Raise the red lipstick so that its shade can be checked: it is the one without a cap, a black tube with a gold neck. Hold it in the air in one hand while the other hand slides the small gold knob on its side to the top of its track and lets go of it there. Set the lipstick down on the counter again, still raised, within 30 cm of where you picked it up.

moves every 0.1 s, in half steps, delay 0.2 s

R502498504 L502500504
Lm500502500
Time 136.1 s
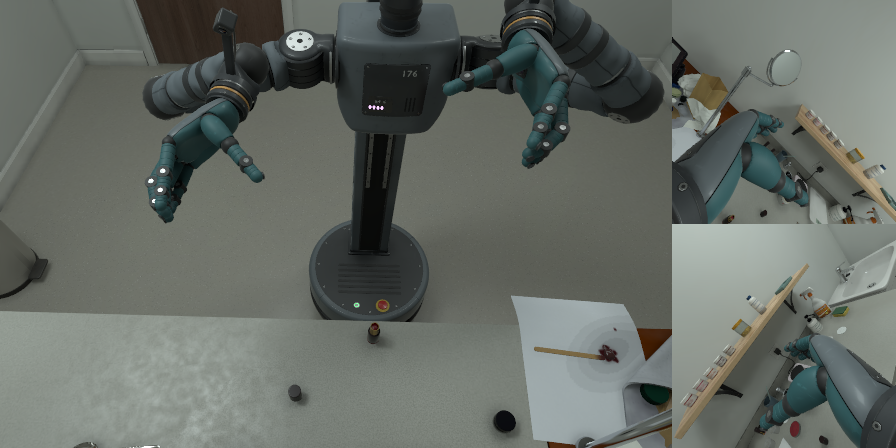C555 R461604336539515409408505462096t515488623i521606624m504606625r487607622l472604602e420635418 L543584347424517437436498577096t515512623i521394624m504394625r487393622l472396602e616615395

Li498500500m500519499r500511501l500502501
R501500502 Li496500500m500544485r500542494l502524507
Li495500500m502554462r502563467l506554496
Lm502539457r503549448l507560468
Li498500500m502516470r502521458l505536455
Ll501510466
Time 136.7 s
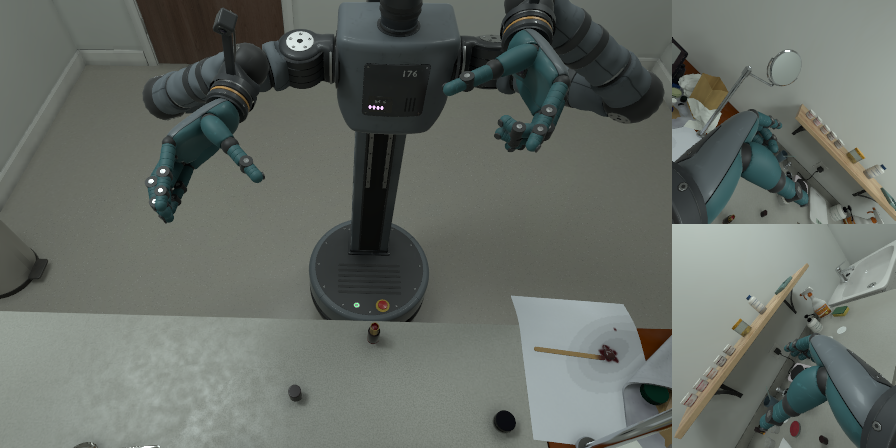C555 R461604336539515409408505462096t515488623i521606624m504606625r487607622l472604602e420635418 L543584347424517437436498577073t515512623i516396624m506453590r489458589l477452596e616615395

Lm500501494
Li500501500m500500496r500499495l500499494
R505508502501498502500 L500514500502500499500t500494501i500506501
R512522498502494504500 L496536497503500496500t500489501i500511501
R519538492503488505500 L493564495505500493500t500488501i500514501
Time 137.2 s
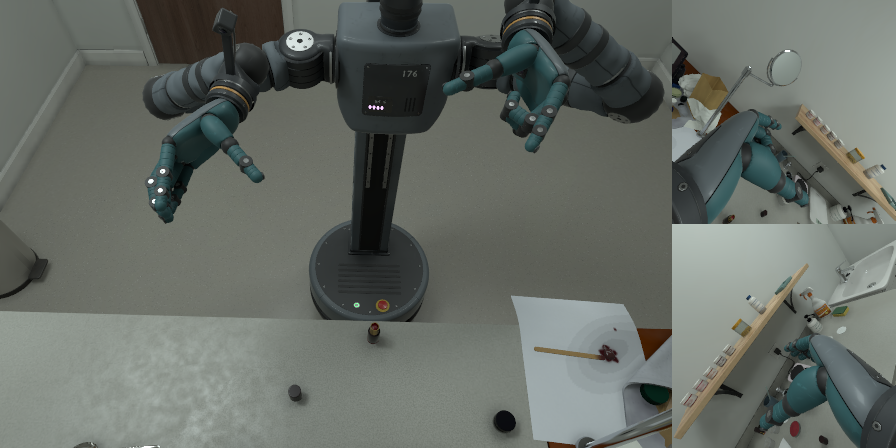C555 R462605336539515409408504461096t515488623i521606624m504606625r487607622l472604602e420635418 L543585346424518437436498577068t515511623i515398624m506456575r490460567l478461560e616615395

R525550487506484506500 L489586492508502489500t500487500i500514500
R528558485506482506500 L486596492509502488500t500488500i500513500
R529560486505482509500 L486600492509502488500t500487500i500513500
R527560487507484508500 L486600492509502488500t500487500i500505500
R527560487507484508500 L485598490509500488500i500505500
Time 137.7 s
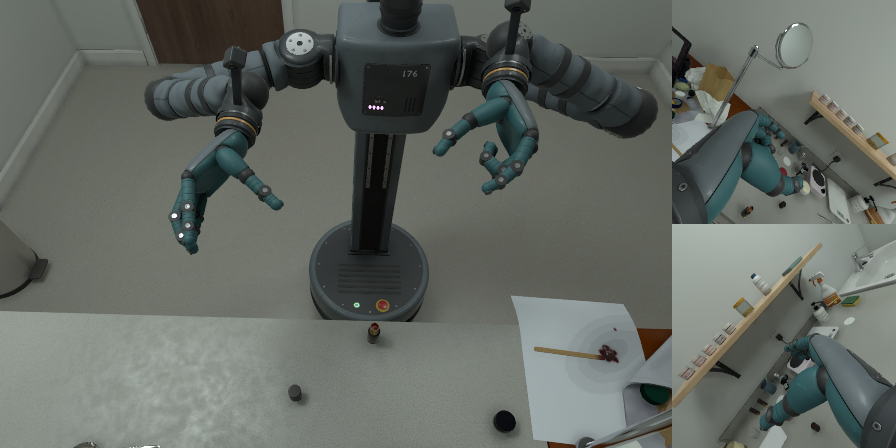C555 R468619332551522417414501448096t515488623i521606624m504606625r487607622l472604602e419639421 L540608344426529440437499577037t515490624i515420625m506456575r490460566l478461560e618625394

R528560485506482506500 L485598490508500486500t500498500i500504500
R528560485507482508500 L484598491508502486500t500498500
R529560486507482508500 L483598489509502488500i500503500m500500499
R529560486507482508500 L482598487511500487500t500493499i500507499m500500497r500500498l501500498
R527554487504484507500 L482598487511500487500t500499500i500501500m501500500r500501500l501500500
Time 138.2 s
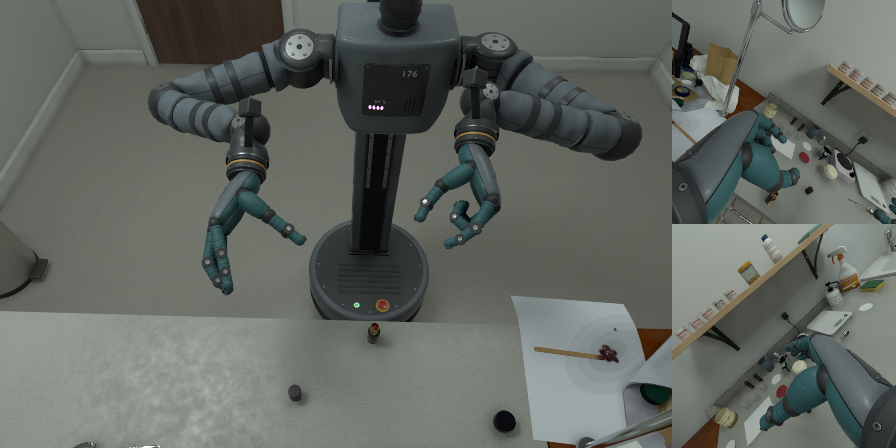C555 R476637328562531428424499435096t515488623i521606624m504606625r487607622l472604602e419643422 L535636340429543443437500578025t515482624i516426625m506456574r490460566l478461560e616636392

R521546489503488505500 L482598487509502488500i500498500m500500501r500500501
R519536492505490504500 L479596486509502488500r500500501l500500501
R513526495503492505500 L478596485509500488500e473532488
R508514498 L477588483508500489500
R503506501500498500500 L480574484506500490500i499500500
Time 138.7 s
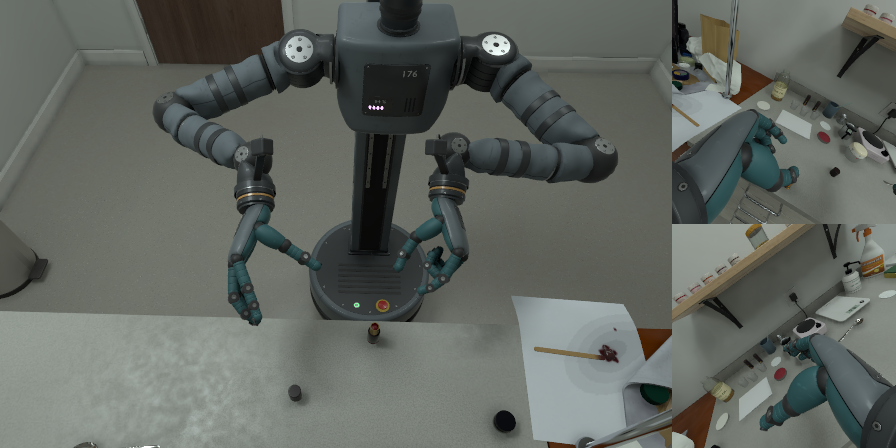C555 R482648325568536436432498427096t515488623i521606624m504606625r487607622l472604602e420647421 L530661337434555448438500578024t515480624i516426625m506456574r490460566l479461560e611644389

L482556487505502493500e474506487
R502498504 L485538490504502495500e479492486
L492520493503500496500e484496491
L497508499e491500496
Le499496498
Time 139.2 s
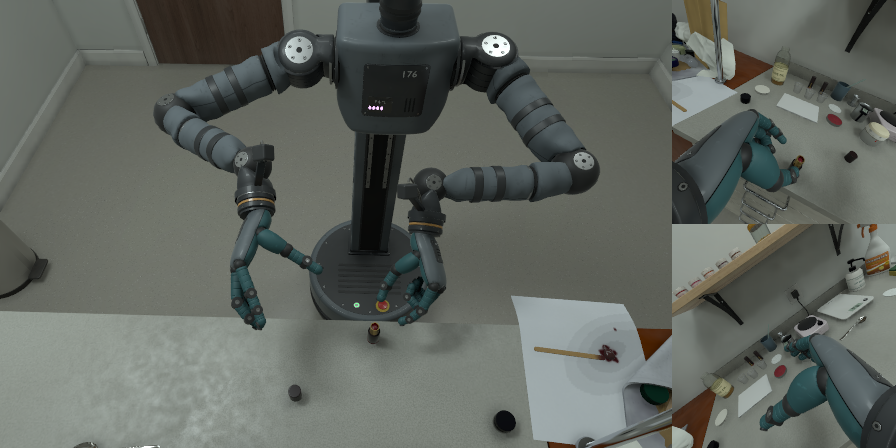C555 R482650325569537437433498426096t515488623i521606624m504606625r487607622l472604602e420647420 L524679332438563452439500579024t515481624i515426625m506456574r490460566l479461560e604648386

hold
hold
hold
L504498503
R505498504
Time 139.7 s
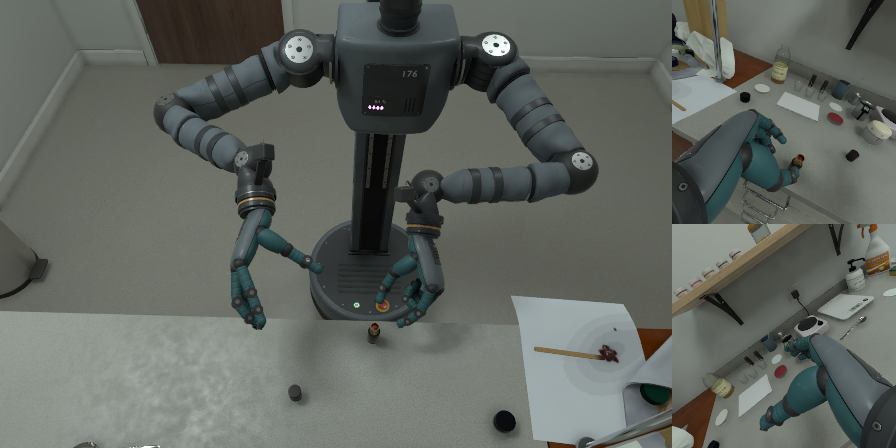C555 R482650325569537437433498426096t515488623i521606624m504606625r487607622l472604602e420647420 L524679332439563452439500579024t515481624i515426625m506456574r490460566l479461560e603648385

L504498503
L502498504
L502498504
hold
L500502500t500496500i500503500
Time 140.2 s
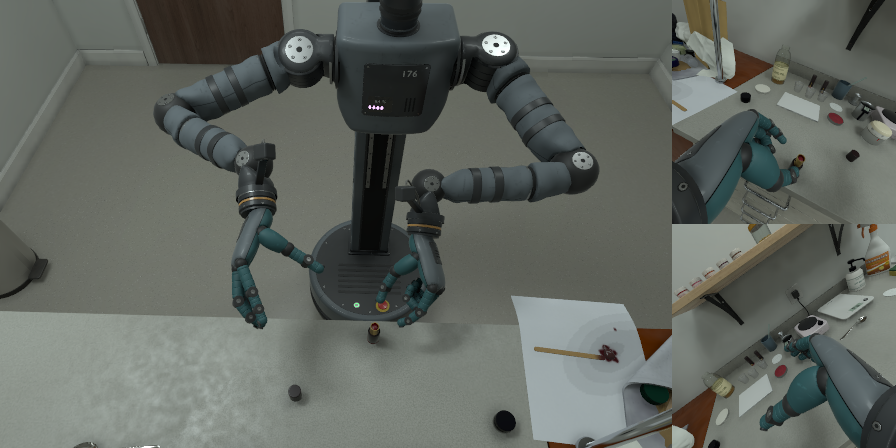C555 R483650325569537437433498426096t515488623i521606624m504606625r487607622l472604602e420647420 L524679332439563452439500579024t515481624i515426625m506456574r490460566l479461560e604648385

L489516492t500497500e484494491
L479528486t500492499i501507499m500500498r500500498l500500498e473482483
L477530483t500496500i500504500m500500501r500500499l501500500e470478482
L480528484t500496500i500503500m500500501r500500501l500500501e469486485
L485520490t500498501i500502501r500500501l500500501e475488488
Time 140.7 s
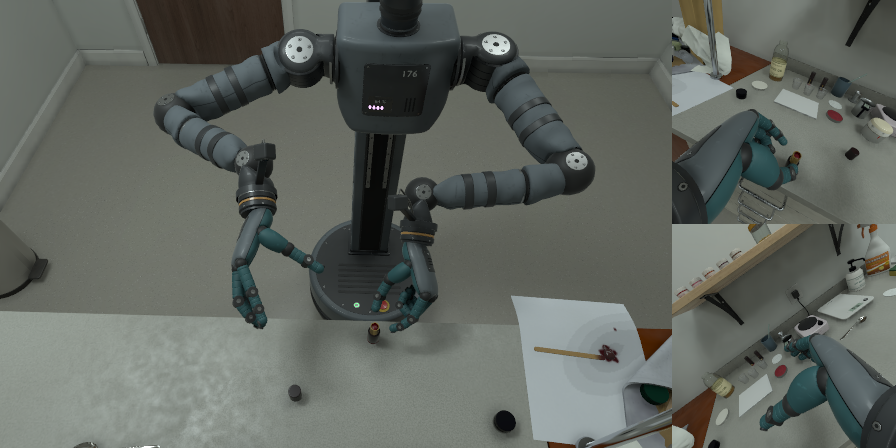C555 R483650325569537437433498426096t515488623i521606624m504606625r487607622l472604602e420647420 L521683330439563452439500579016t515475624i515431625m506457573r490460565l479461559e601646384

L493512495t500497500i500503500
Lt500496500i500504500
Lt500495500i500505500
Li500504500
Lt500496500i500505500
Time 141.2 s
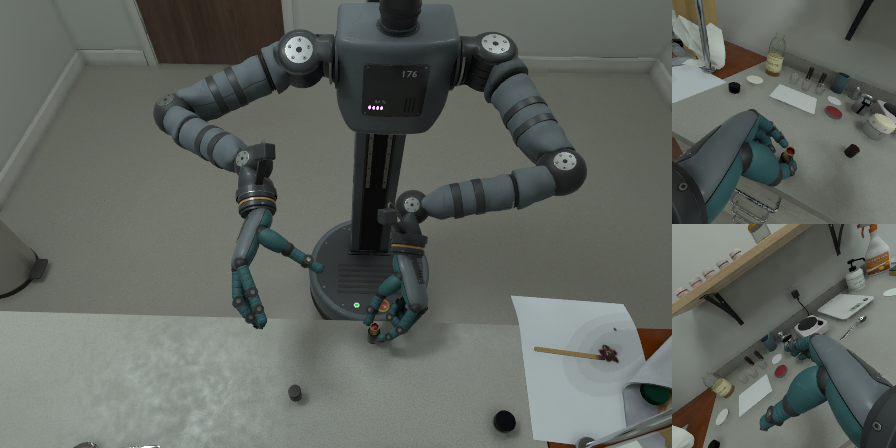C555 R483650325569537437433498426096t515488623i521606624m504606625r487607622l472604602e420647420 L518687327439563452439500579008t515469625i516435625m506457574r490460566l479461560e595643381

Lt499495500i500505500
Lt499495500i500505500
Lt500497499i500503499
Lt501493497i501507497m500500498r500500498l500500499
L501500502t501489496i502511496m500500497r500500497l501500497
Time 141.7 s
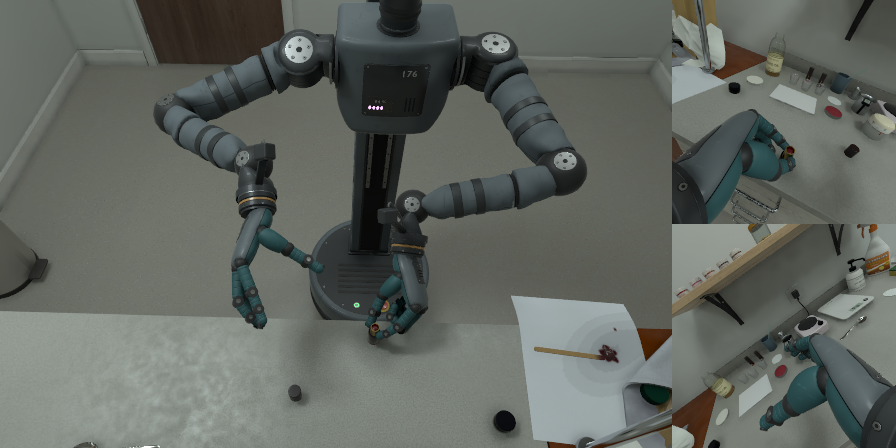C555 R483650325569537437433498426096t515488623i521606624m504606625r487607622l472604602e420647420 L518687327439563452439500579003t515466625i515439626m506457574r490460566l479461560e595643381

Lm500500497r500500497
Lt502489497i502511497m500500497r500500497l501499497
Lm500500497r500500497
R504502503501500502500 L502496504m500500497r500500497l501500498
R516518500502494504500 L502484504503502501500t501489496m500500497r500500497l500500498
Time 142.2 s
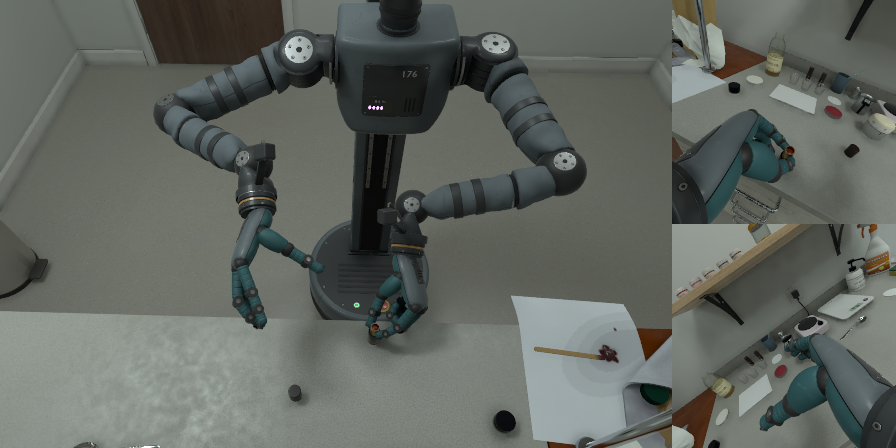C555 R482650325569537437433498426096t515488623i521606624m504606625r487607622l472604602e420647420 L518687327439563452439500579001t515465624i516440625m506456570r490460562l479460556e595644381

R531536499505488504500 L501470502
R545554496507482508500 L502452499500502500500m500500497r500499497l500500498
R557564492507478510500e521518468 L504440495
R565566485508476511500 L505434493500504500500i501511496m500500497l500499498
R565558478508478511500 L505434488
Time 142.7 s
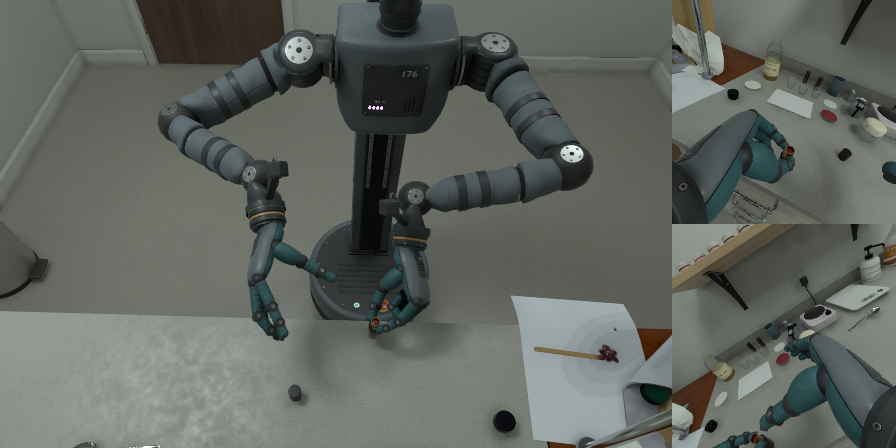C555 R490660324573543447442498419096t515488623i521606624m504606625r487607622l472604602e422650418 L518679327438563453440500580001t515465624i516440626m506456566r490460558l479460553e596640381

R561544474507480510500 L506436481500504500500m500499498r499499499
R550528471504482507500 L506442478
R538516473503488505500 L506454478498502501500t502489497r500498499l500499499
R525506479503492505500 L507468483498502501500
R513500491 L504484491
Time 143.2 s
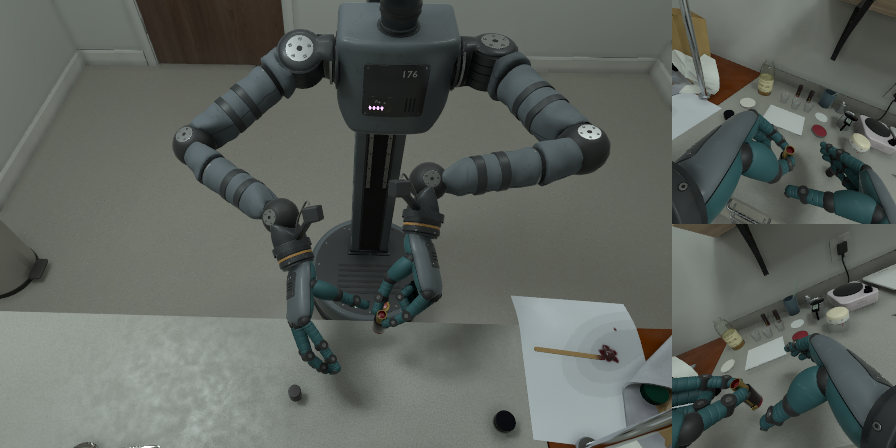C555 R506673317578552464459499409096t515488623i521606624m504606625r487607622l472604602e431654406 L519663322437563455442499582002t515465624i516441625m506455563r490458556l478459551e599630382

R504498500
hold
hold
hold
hold
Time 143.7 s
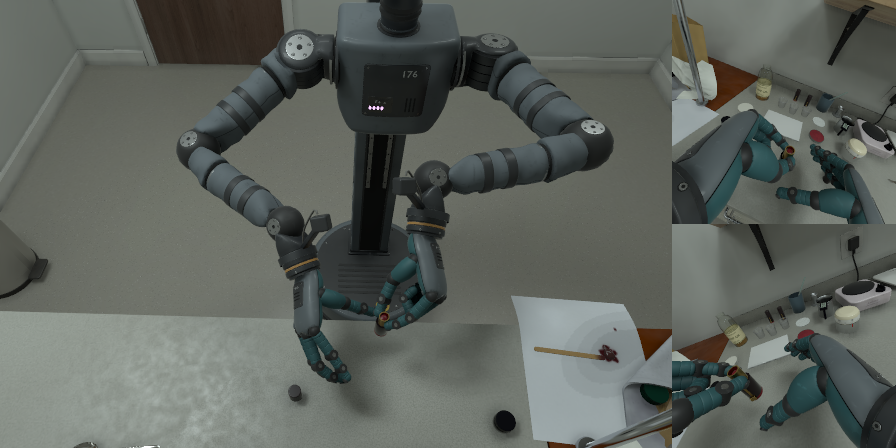C555 R508673315578554467461500408096t515488623i521606624m504606625r487607622l472604602e434653402 L519660320436563456443500582002t516465624i516441625m506455563r490457556l478458551e599628382

L502502504
hold
hold
R503498501
R508494493
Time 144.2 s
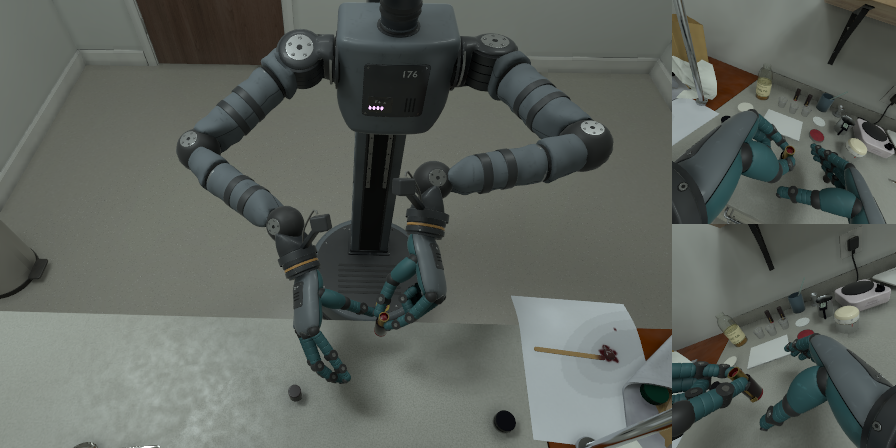C555 R508673315578553467461500408096t515488623i521606624m504606625r487607622l472604602e434653402 L519660320436563456443500582002t516465624i516441625m506455563r490457556l478458551e599629382

R513492486501500497500
R512492484
R508494486
R507496492
R504496495
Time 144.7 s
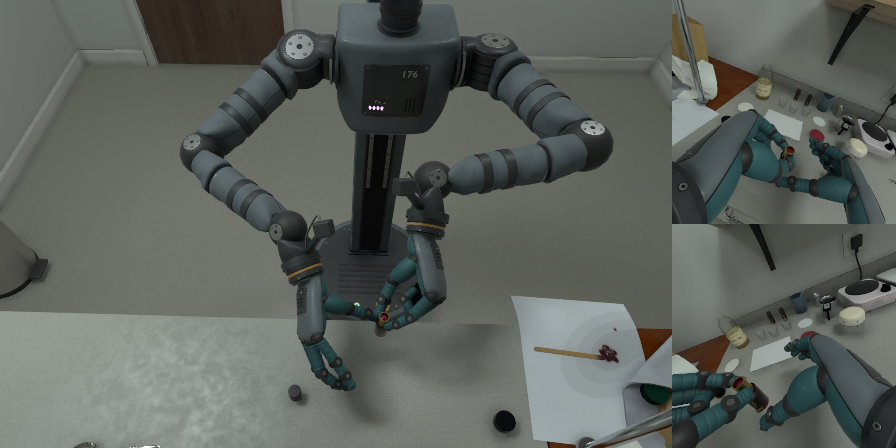C555 R510672311578553467461501408096t515488623i521606624m504606625r487607622l472604602e436653399 L519660320436563456443500582002t516465624i516441625m506455563r490457556l478458551e599629382

R502494499
R501490502
R502486504
R502482504
R501482502t502501500
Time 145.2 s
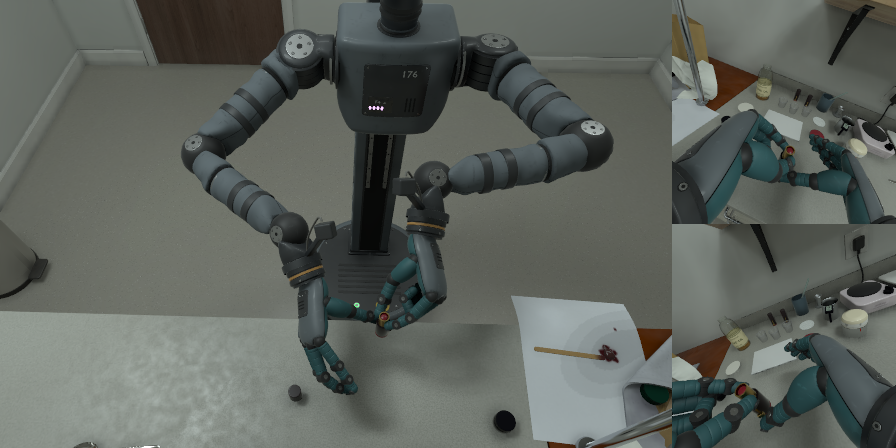C555 R511671310578553467461500408096t514487623i521606624m504606625r487607622l472604602e437652398 L519660320436563456443500582002t515465624i516441625m506455563r490457556l478458551e599628382

R501482502
R502486504
R502490504t502501501
R501492502
R502494504
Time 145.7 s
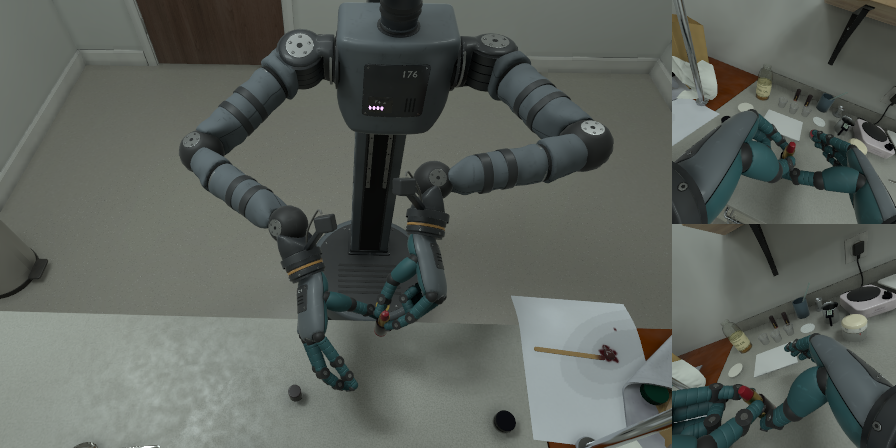C555 R510667310578553467461500408096t514487622i521606624m504606625r487607622l472604602e437650398 L519660320436563456443500582002t516465624i516440625m506455563r490457556l478458551e599628382

R500500509
R498506517
R495508528
R493508533t500501500
R496504522t499500500
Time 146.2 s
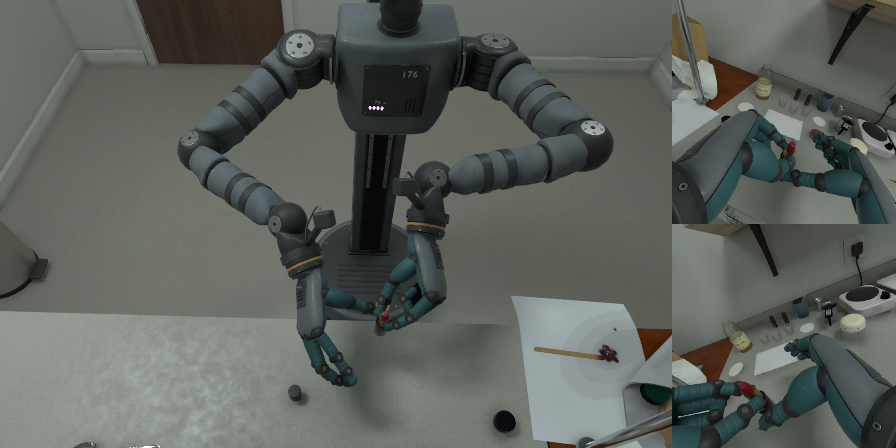C555 R510667313578553467461500408096t516488623i521606624m504606625r487607622l472604602e436650399 L519660320436563456443500582002t516465624i516440625m506455563r490457556l478458551e599629382

Rt499499500
R502500504
hold
R499500503 L501500502
R481498508 L502512504
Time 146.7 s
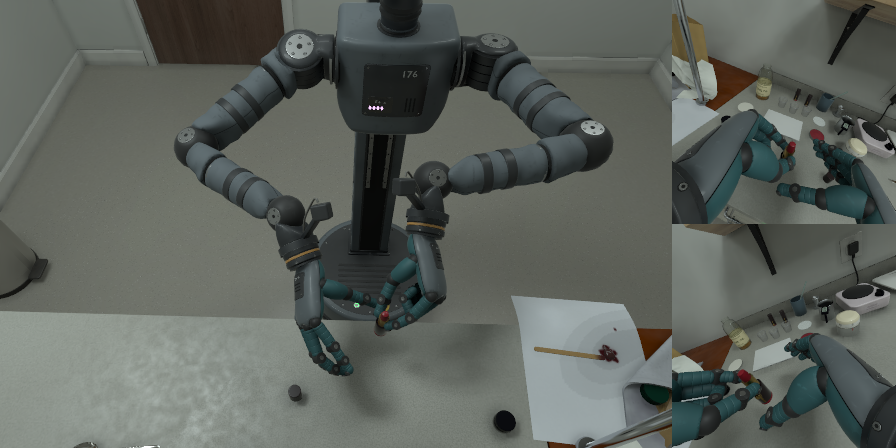C555 R509668316578553467461501408096t515488623i521606624m504606625r487607622l472604602e433651402 L519660320436563456443500582002t516465624i516440625m506455563r490457556l478458551e599629382

R461496512 L502526504499500498500
R447492515 L501542502496500497500
R442488515 L499556503496500497500t500490497i502512496e494528497
R444482514 L500560504496500497500e491528496
R446476513e475470529 L502560504494500497500
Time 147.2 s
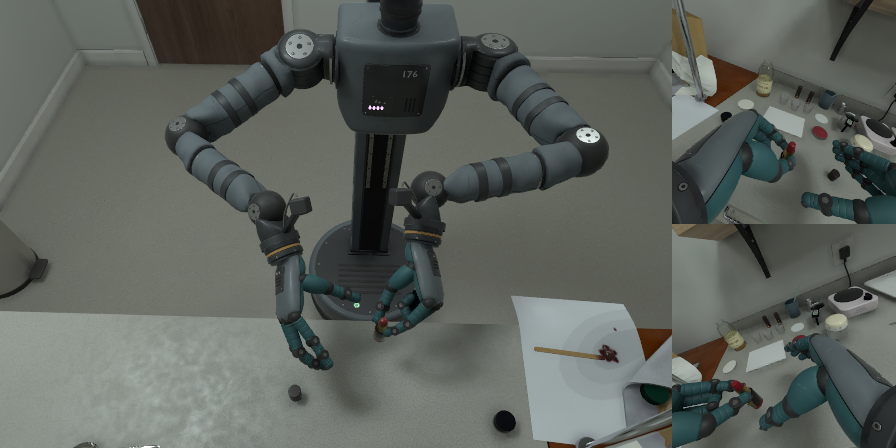C555 R498666319578553467461501408096t515488623i521606624m504606625r487607622l472604602e427648409 L519669320437563455443502582002t516465624i516440625m506455563r490457556l478458551e598633381

R448470513 L504562503
R450468513 L502558504496500497500e486520496
R461474512 L500544504496500497500e477494492
R475478509 L501526502e476468490
R489488506 L503516501e480468493
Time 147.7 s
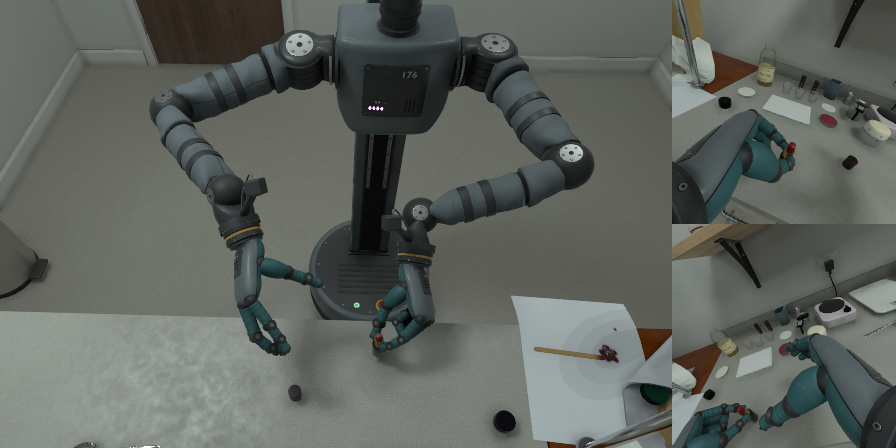C555 R485660322578553467461501408096t515488623i521606624m504606625r487607622l472604602e421642416 L519684320439563452443507582002t515465624i516440625m506455563r490457556l478458551e596639381

L504508500t501492498i502509497e486484496
L504502503t500497499i500503499e492494498
L504504503t500501500i500499500e495500498
hold
Lt500502500i500499500
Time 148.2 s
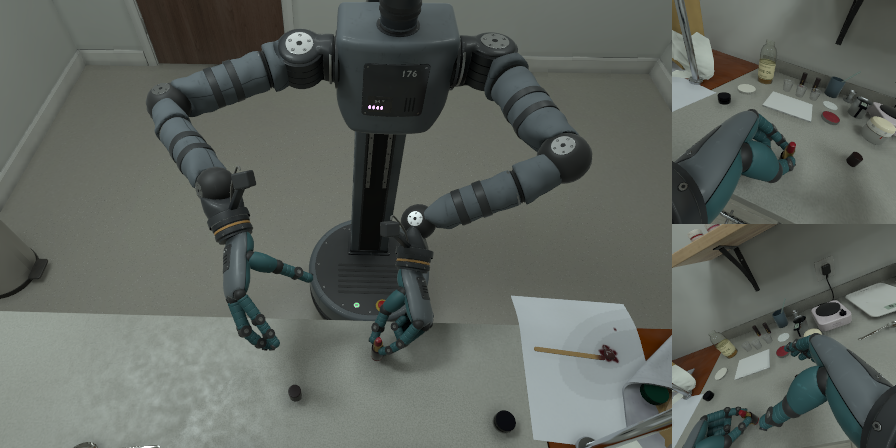C555 R482658322578553467461501408096t515488623i521606624m504606625r487607622l472604602e420640419 L519687320439563452443507582003t516465624i516439626m506455563r490457556l478458551e592633379

Lt499503500i499498500
Lt499507500i499494500m500500502r500501501l500501501
Lt499508500m500499504r500503503
Lt500505500i500497500m500501506r500502506l500501504
Lt500503500i500498500m500501503r500501504
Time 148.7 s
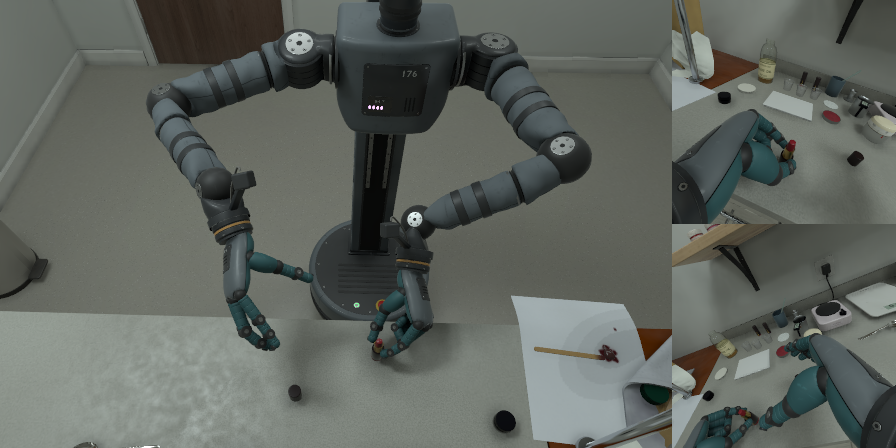C555 R482658322578553467461501408096t515488623i521606624m504606625r487607622l472604602e420640419 L519688320439563452443507582013t515472624i515433626m507455565r490459557l478459551e592633379

Li500498500m500502505r500500503l501501506
Lm500501505r500500502
Lm500500505r500500502l501501504
L506494506t500505500i500496500r500500502
L513486511t500508500i500493500r500500502
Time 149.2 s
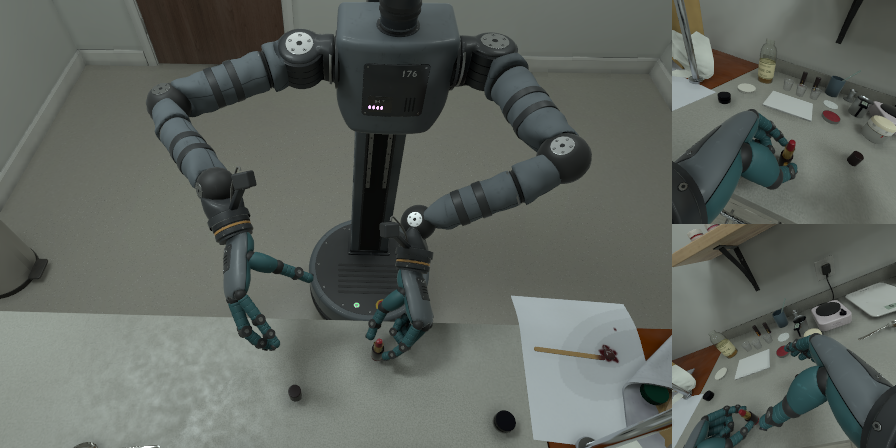C555 R482658322578553467461501408096t515488623i521606624m504606625r487607622l472604602e420640419 L519688320439563452443507582016t515475624i515430626m507457573r490460563l479461558e592633379

L525472521r500500502
L538454532
L544442535
L544438535
R501498502 L537444530
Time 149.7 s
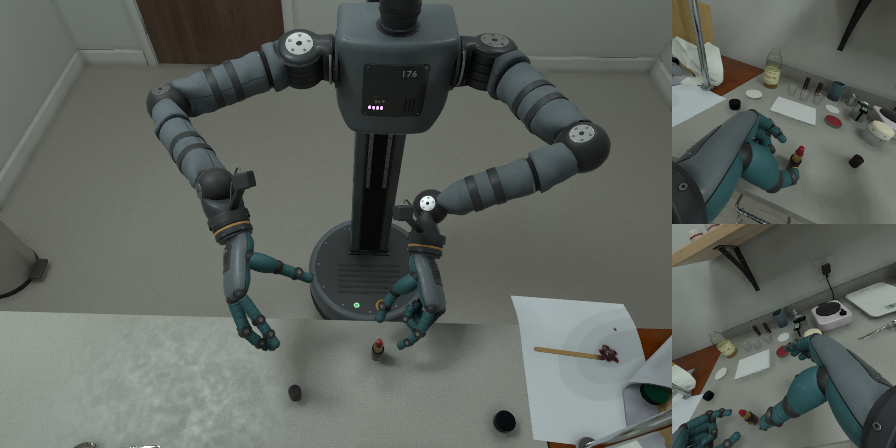C555 R482658322578553467461501408096t515488623i521606624m504606625r487607622l472604602e420640419 L526679326439563452443507582028t515483624i515423626m507456574r490460565l479461560e601627383

L529456523e528470521
L517472514e517480514
L508488507e506492506
hold
hold
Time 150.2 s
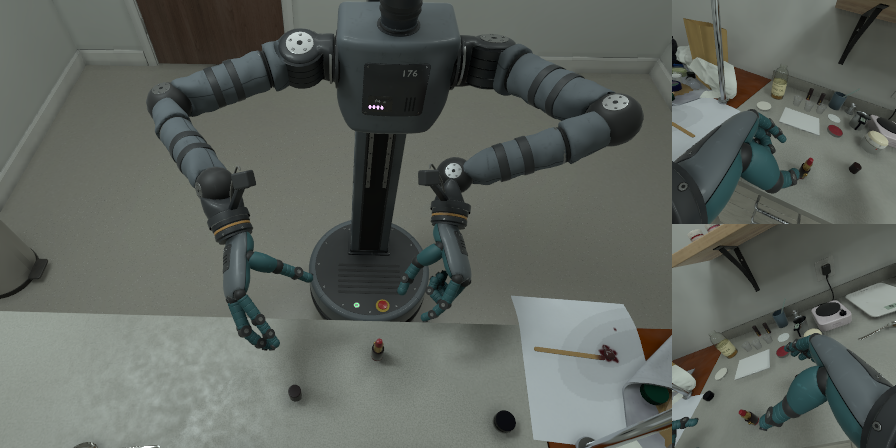C555 R482658322578553467461501408096t515488623i521606624m504606625r487607622l472604602e420640419 L533669331439563452443507582028t515483624i515423626m507456574r490460565l479461560e609621388

hold
hold
hold
hold
hold
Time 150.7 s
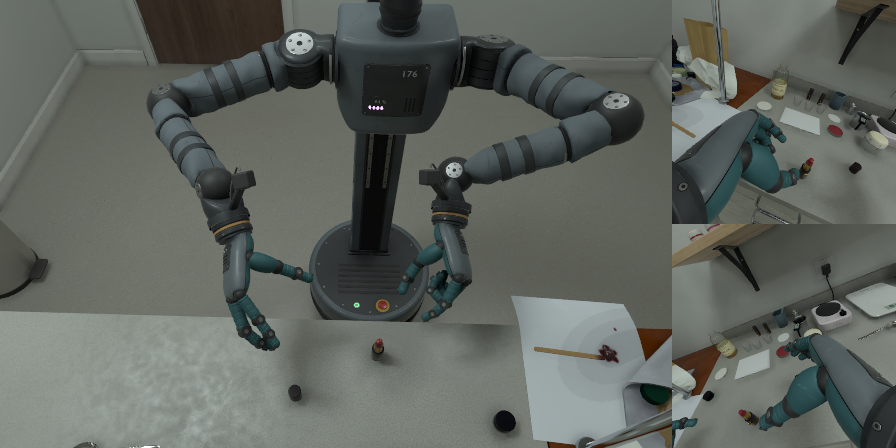C555 R482658322578553467461501408096t515488623i521606624m504606625r487607622l472604602e420640419 L533669331439563452443507582028t515483624i515423626m507456574r490460565l479461560e609620388

hold
hold
hold
hold
hold
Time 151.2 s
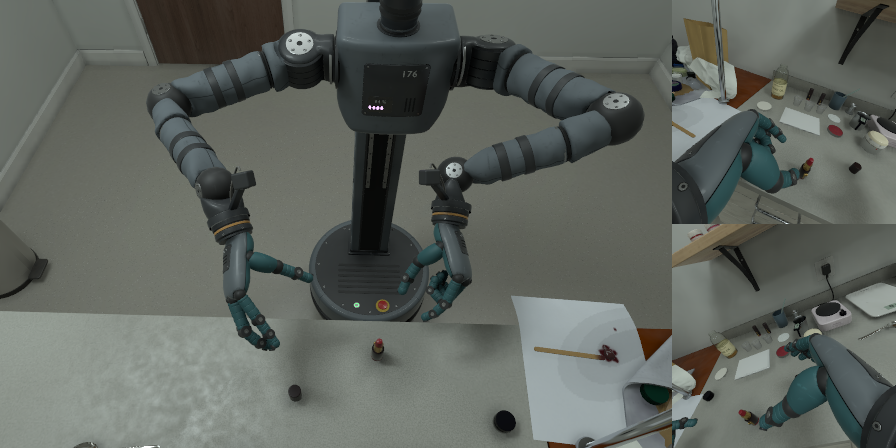C555 R482658322578553467461501408096t515488623i521606624m504606625r487607622l472604602e420640419 L533669331439563452443507582028t515483624i515423626m507456574r490460565l479461560e609620388

hold
hold
hold
hold
hold
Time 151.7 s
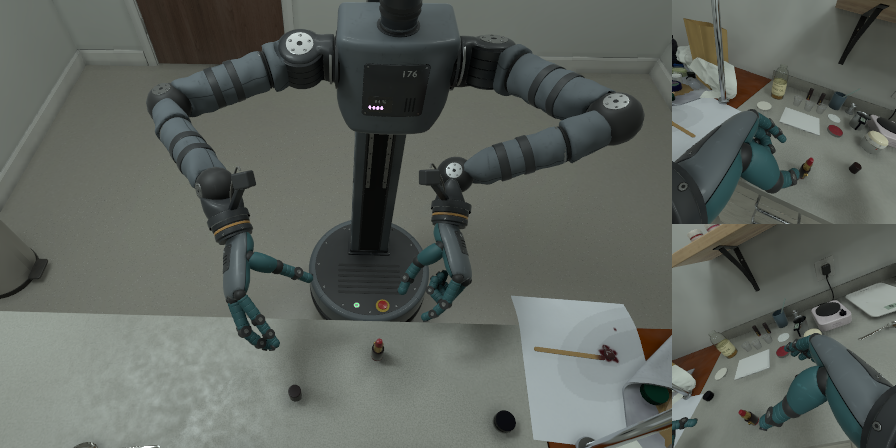C555 R482658322578553467461501408096t515488623i521606624m504606625r487607622l472604602e420640419 L533669331439563452443507582028t515483624i515423626m507456574r490460565l479461560e609620388

done
